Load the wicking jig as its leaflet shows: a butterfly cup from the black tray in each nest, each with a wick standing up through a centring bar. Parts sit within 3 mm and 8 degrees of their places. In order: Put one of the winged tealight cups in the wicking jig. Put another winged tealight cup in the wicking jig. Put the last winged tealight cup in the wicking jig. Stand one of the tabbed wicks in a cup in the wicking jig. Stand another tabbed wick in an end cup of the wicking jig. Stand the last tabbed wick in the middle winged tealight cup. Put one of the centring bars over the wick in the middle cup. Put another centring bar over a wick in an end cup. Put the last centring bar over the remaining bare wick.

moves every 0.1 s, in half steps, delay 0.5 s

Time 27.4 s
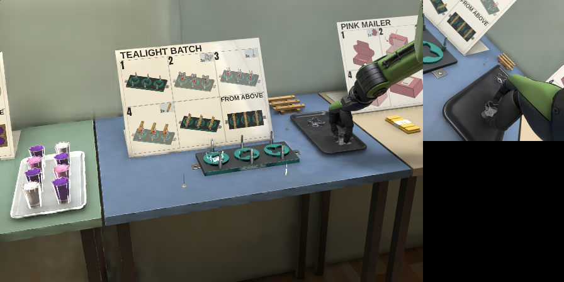C526 R585655573507600502459501591016t515524624i515567626m506543572r490541564e650562537

R500490500
R500482500
R500478500502504499500
R497478499502510499500
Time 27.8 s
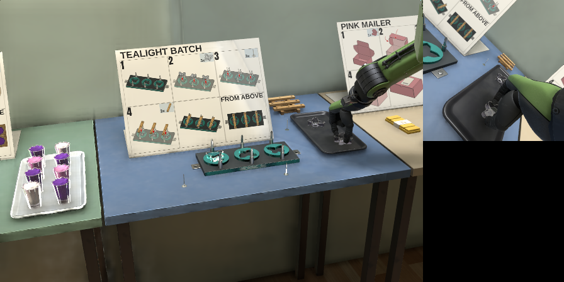C526 R585655573507600502459501591016t515524624i515566626m507543569r490541561e650562537

R497478499504518500500
R496478498506524499500
R494478497508532498500
R492476498508536498500
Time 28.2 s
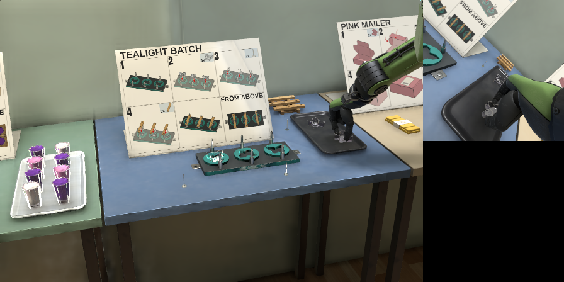C526 R585652573507600503460500592016t515524624i515566626m507543569r490541561e650559539

R492476498508538498500
R490478499507538500500
R489480497505540501500
R487480498504540500500
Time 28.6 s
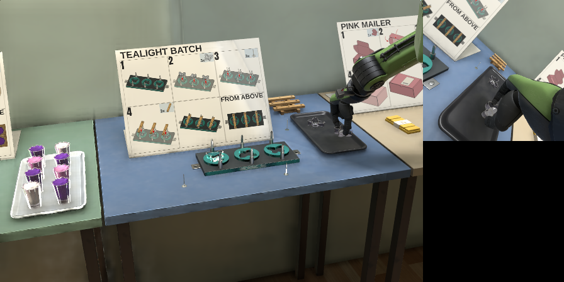C526 R584647573509599506476497597016t515524624i515566626m507543569r490541561e649560539

R487480498504540500500
R487482498504540500500
R488482500503538498500
R488484500503538498500
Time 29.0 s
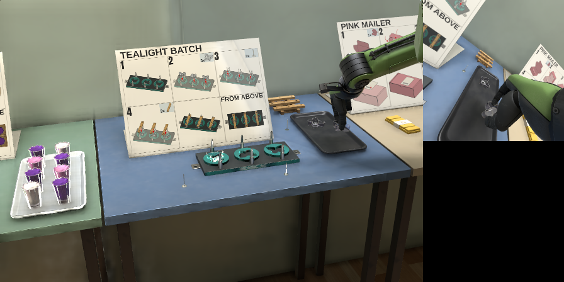C526 R582643573510599508500492600016t515524624i515566626m507543569r490541561e646566537

R487486498502536499500
R488488500501532497500
R491488501501526497500
R493492500501520497500
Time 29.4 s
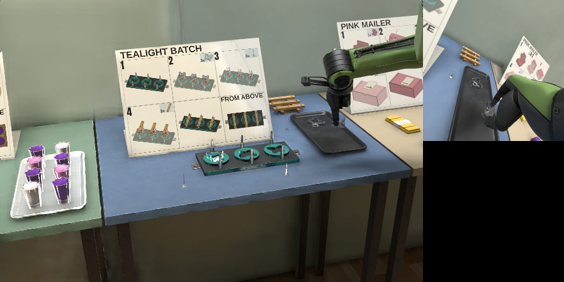C526 R580640572513599508528489595016t515524624i515566626m507543569r490541561e639574533

R495494499502514499500
R497496499502510499500
hold
hold
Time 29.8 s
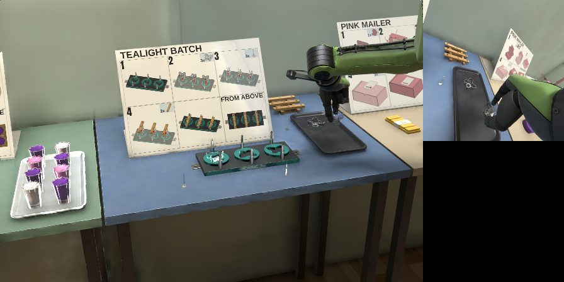C526 R577637572516599505551487585016t515524624i515566626m507543569r490541561e630580532

hold
hold
B500500505
R500500500500500500500 B500500519
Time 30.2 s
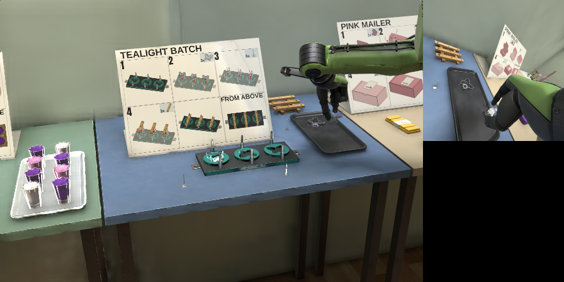C526 R576636572517599504559487580016t515524624i515566626m507543569r490541561e625582531

R497500499 B500500538
B500500550
B500500551
B500500540
B500500522
R503498501
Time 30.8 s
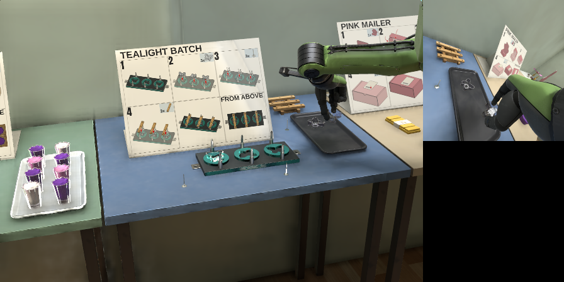C526 R572636571516599505556487582016t515524624i515566626m507543569r490541561e620583532

R503500501
hold
hold
hold
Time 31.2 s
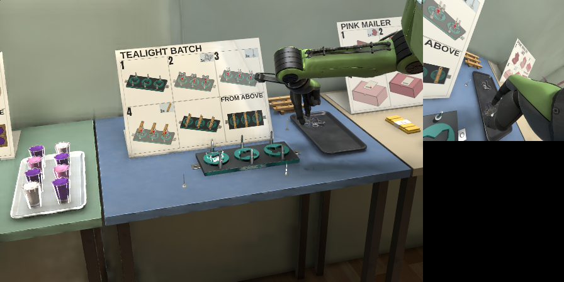C526 R554636565516598507545487588016t515524624i515566626m507543569r490541561e609583533

Rt499504500i501495499m500501499
hold
hold
hold
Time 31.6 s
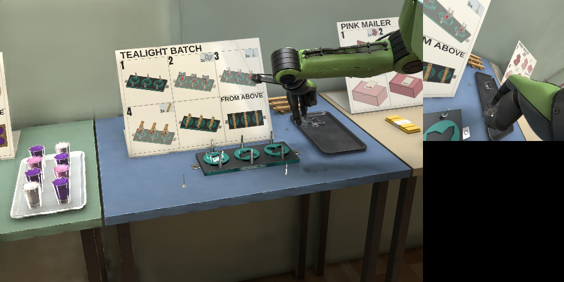C526 R555636565516599507545487588016t515524624i515566626m507543569r490541561e609582533

R488500495499502503500
R473502493496504505500
R453506486493508508500t501505499
R438510481490512510500
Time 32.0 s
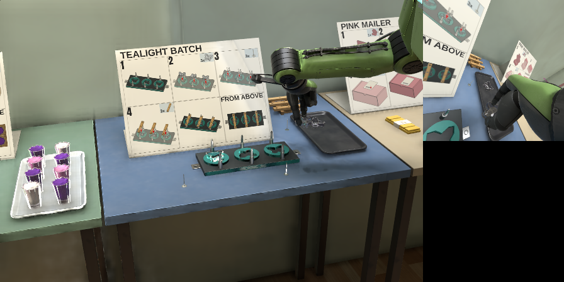C526 R555636565516599507545487588016t514524625i515566626m507544568r490541561e609583533

R420512475487518514500
R412512472487526514500
R415512478489532513500
R425512483493534511500
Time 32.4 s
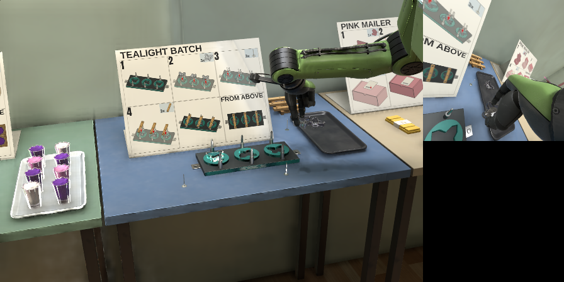C526 R551636564514599505547490588016t514524625i515566626m507544568r490541561e605585531

R440512489495536507500
R452512489496538505500
R462512490498538501500
R467512491499538498500
